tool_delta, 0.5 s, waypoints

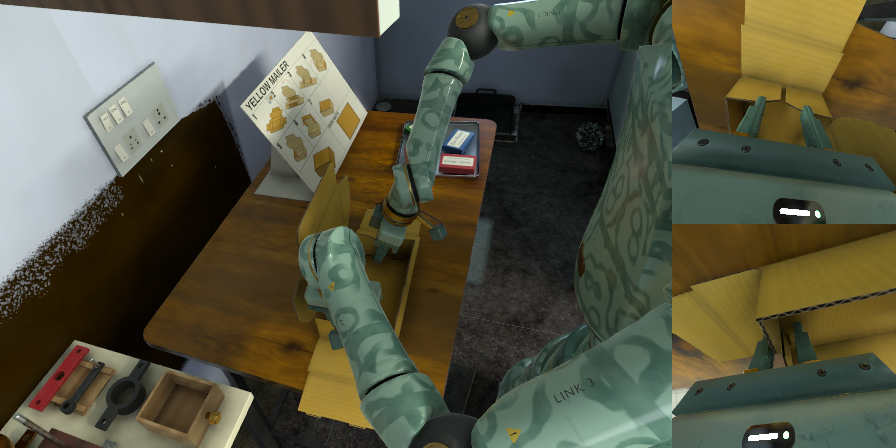R 3 708 631, -33 94 10, -28 0 -96, 26. L -57 655 425, 3 99 14, -96 -1 28, 49. Base. Camera 730, -9 70 71, 99 13 0

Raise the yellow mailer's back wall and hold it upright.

R499500501500500500500 L501501501500500500502 B500500500
